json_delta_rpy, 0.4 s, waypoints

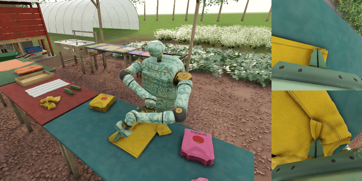R 331 107 31, -7 -19 -98, -33 -92 20, 2. L 642 100 29, 52 -29 -80, 19 -88 44, 2. Base. Camera 993 723 786, -58 -66 -48, -75 67 -2

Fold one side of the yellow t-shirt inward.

{"right": {"position": {"x": -0.1, "y": -0.2, "z": 0.3}, "rotation": {"roll": 0.1, "pitch": -0.1, "yaw": -0.1}, "grip": 0.16}, "left": {"position": {"x": 0.1, "y": 0.5, "z": -0.2}, "grip": 0.15}}
